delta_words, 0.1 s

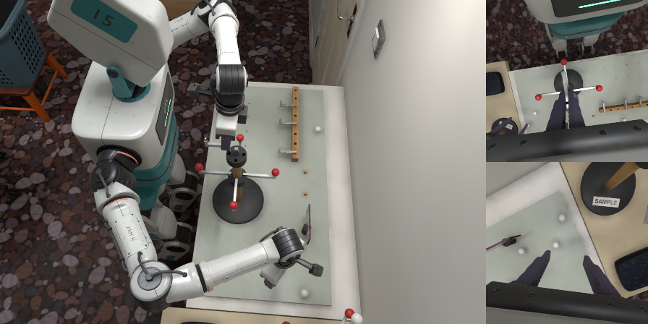R 95 1076 254, 0 100 0, -61 0 -79, 76. L -50 855 547, -8 100 1, 9 0 100, 7. Base. Camera 1235, 0 87 50, 100 0 0

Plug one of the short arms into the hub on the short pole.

R right 0 L right 1 down 3 near 1 tipaway 1 tipleft 2 close 7 B500500500
